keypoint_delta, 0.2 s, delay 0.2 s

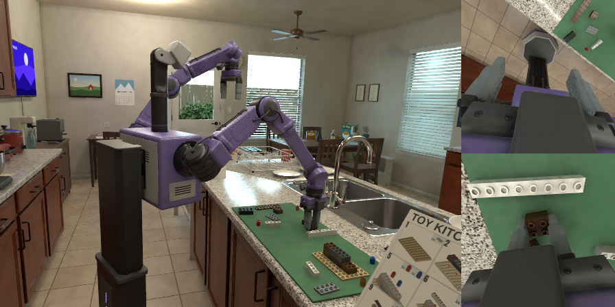R 338 493 1180, 0 100 0, -90 0 -45, 31. L 0 -3 1517, 0 100 0, 66 0 -75, 94. Base. Camera 523, 1 18 98, 100 -3 0

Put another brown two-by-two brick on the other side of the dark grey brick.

R500481495492501496510501505 L500500500
